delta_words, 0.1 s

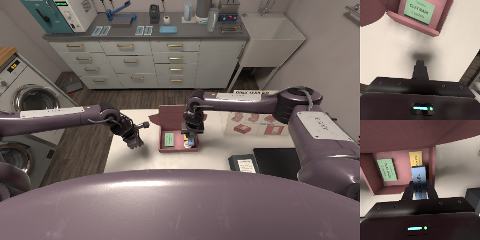R 60 664 280, 0 100 0, 100 0 4, 31. L -214 672 241, 14 99 0, 29 -4 -96, 0. Base. Head 0 60. Camera 785, 0 87 50, 100 0 0

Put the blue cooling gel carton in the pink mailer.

R left 43 down 1 away 12 tipaway 0 close 3 L right 0 tipaway 0 B500500500
